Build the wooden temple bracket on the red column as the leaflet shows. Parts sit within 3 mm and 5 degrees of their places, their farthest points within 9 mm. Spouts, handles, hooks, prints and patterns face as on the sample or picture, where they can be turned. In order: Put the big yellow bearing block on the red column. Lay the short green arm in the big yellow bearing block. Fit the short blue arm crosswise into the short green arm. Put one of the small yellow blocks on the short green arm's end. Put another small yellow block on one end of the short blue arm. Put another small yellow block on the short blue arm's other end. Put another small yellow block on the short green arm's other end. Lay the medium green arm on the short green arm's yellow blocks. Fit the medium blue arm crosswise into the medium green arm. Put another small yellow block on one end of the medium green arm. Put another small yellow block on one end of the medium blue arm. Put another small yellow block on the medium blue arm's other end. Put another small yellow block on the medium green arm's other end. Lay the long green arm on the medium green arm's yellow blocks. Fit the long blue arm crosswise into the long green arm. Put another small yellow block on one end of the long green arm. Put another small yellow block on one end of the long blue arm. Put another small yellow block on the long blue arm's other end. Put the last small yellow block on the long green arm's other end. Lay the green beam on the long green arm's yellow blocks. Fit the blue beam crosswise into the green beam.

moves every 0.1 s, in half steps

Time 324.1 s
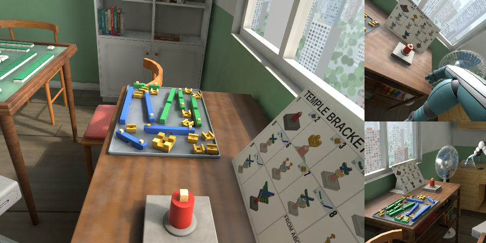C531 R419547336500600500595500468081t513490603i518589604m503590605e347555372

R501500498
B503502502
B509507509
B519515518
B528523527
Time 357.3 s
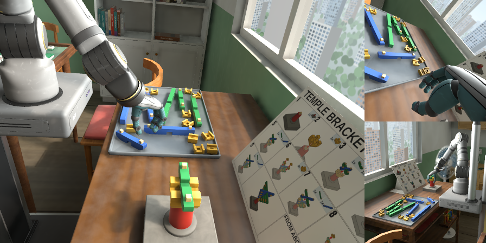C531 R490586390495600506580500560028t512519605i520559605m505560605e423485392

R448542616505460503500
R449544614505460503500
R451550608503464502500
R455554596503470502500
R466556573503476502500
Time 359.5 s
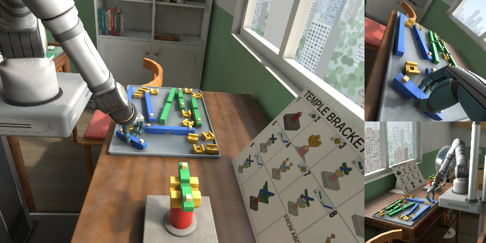C531 R477613418490599508556499583016t513525605i520553605m506553606e435499377

Rt501511497i499497499m500496498
R503498499t502521493i498494498m499492496
R504480498t503528489i498490496m499488494
R509456489500504500500
R524436468500520500500i498487495m499487493
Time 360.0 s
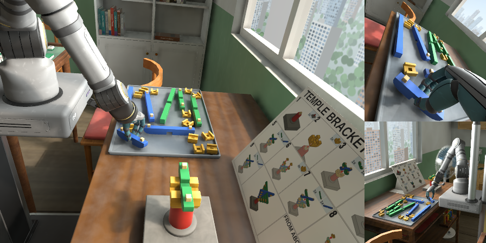C531 R478610417490599508556499583013t513527604i520552605m505552606e433496379

R541426443500538500500
R555424426500554500500m499487494
R560426417500564500500
R561434415500568500500
R560440417500568500500
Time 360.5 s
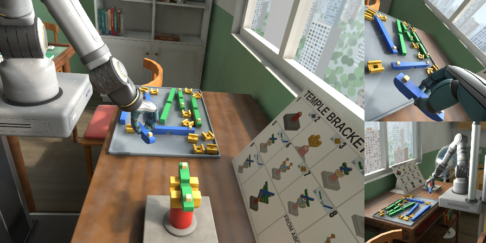C531 R487596405493599510580499560012t513527604i520552605m504551605e425487390

R557444420500568500500
R555444423498568499500
R551446425498568499500
R548446426498568499500
R545446427500568500500
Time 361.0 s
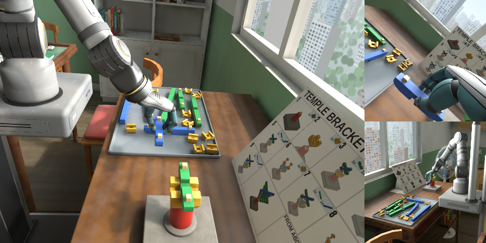C531 R500583386499599512600500508012t513527604i520552605m504551605e423483398

R543444428500568500500
R540444428498570499500
R535442428498570499500
R533440429498570499500
R530436429500570500500
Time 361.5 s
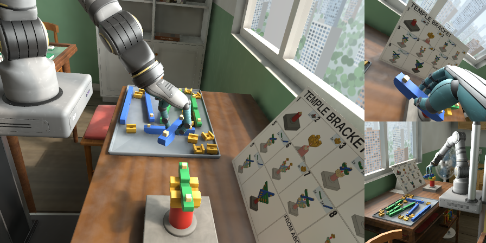C531 R508572372505599510593500463012t513527604i520552605m504551605e424481405

R526434427500570500500t501525489
R521432424498570499500
R516434417497570501500
R514444413497570501500
R514484413497572501500
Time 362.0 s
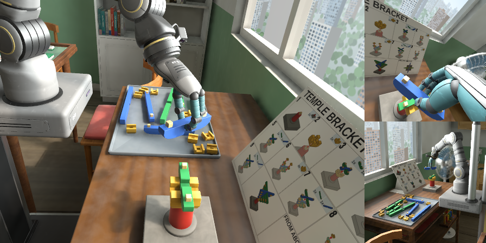C531 R513557354509599506559499419012t511527604i520552605m504552605e430482409

R513530419498570499500
R510576439498566499500
R506600462498560499500
R503598483499550502500
R501580494499536502500
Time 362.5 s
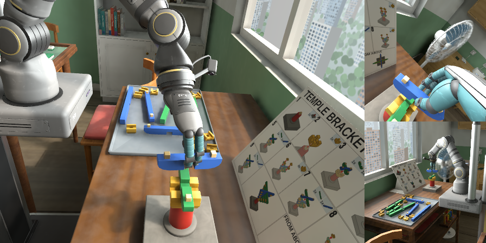C531 R515570342511599501516499401012t511527604i520552605m504552605e447490409

R501548498500522500500
hold
hold
hold
hold
R499502502497500498500
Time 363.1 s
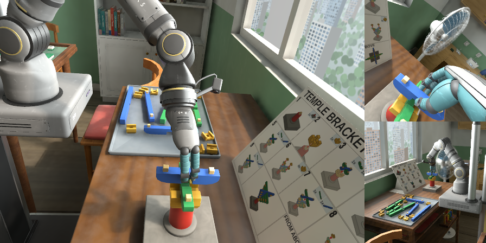C531 R516576342511599499506499400012t511527604i520552605m504552605e451494410

R498506503496502495500
R498508503
R499508502
R500508500
R500510500
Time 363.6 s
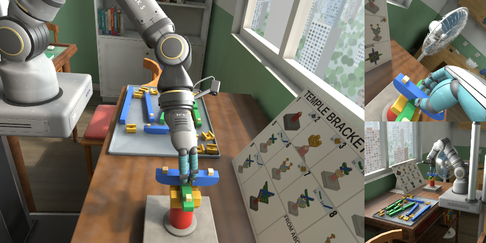C531 R515577342513599498506497400012t511527604i520552605m504552605e452494412

R500512500
R500512500
R500514500
R500516500
R500514500
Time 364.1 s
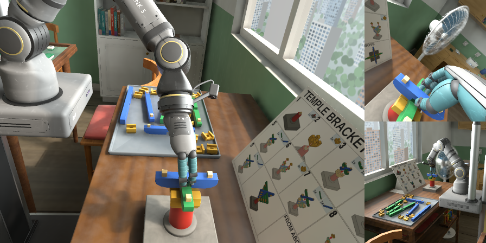C531 R515580342513599497506497400012t511527604i520552605m504552605e453495412

R500514500
hold
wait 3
R500502500
R502500501t502519494i498490497m501490496
R502498501t501507498i499497499m500496499
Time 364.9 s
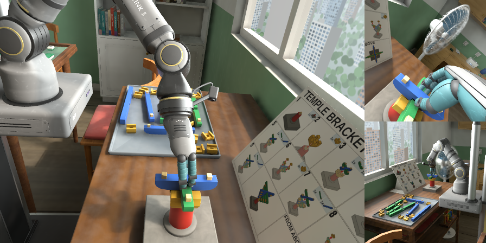C531 R515581342513599497506497400012t511527604i520552605m505552605e453495412

Rt500499500i500501500m499500500
Rt500499500m499501500
Rt500499500i500502500m500502500
Rt500498500i500502500m500502500
Rt500496500i500505500m500505500
Rt501496500i500503500m501504499
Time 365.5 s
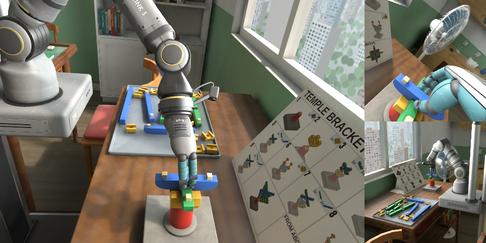C531 R515580342513599498506497400022t511522605i520557605m504556606e453495412

Rt501498500m501502499
hold
Rt501500500
R501492498
R501484498
R500478500
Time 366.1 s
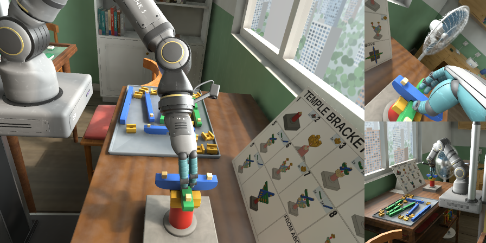C531 R515579342513599498506497400024t512521605i520557605m505557605e452495412

R500478500500498500500
R500484500499484502500
R498492499498468503500
R498498499495448504500
R498498499495436504500
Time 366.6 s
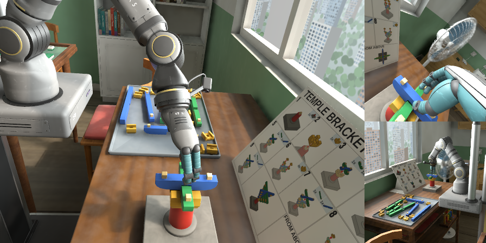C531 R515577342512599498526495404024t512521605i520557605m505557605e449492410

R498500499497430505500
R498500499497428505500
R497502498497428505500
R498500499496428507500
R498500499496428507500
